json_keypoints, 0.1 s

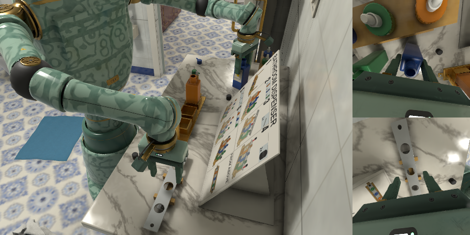R 623 -207 77, 1 -1 -100, -93 -36 0, 60. L 526 363 91, 0 1 -100, -9 -100 -1, 52. Base. Camera 925 -487 638, -50 55 -66, 76 64 -4
{"right": {"points": [622.3, -206.5, 197.1, 660.4, -192.7, 77.2, 585.5, -221.6, 77.0]}, "left": {"points": [525.7, 361.7, 210.7, 522.8, 327.2, 90.3, 529.5, 398.4, 91.0]}, "base": [0.0, 0.0, 0.000]}

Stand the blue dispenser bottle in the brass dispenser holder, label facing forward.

{"right": {"points": [622.2, -206.4, 197.2, 660.3, -192.7, 77.3, 585.4, -221.6, 77.1]}, "left": {"points": [525.3, 361.6, 210.8, 523.8, 341.5, 90.6, 527.8, 383.8, 91.0]}}
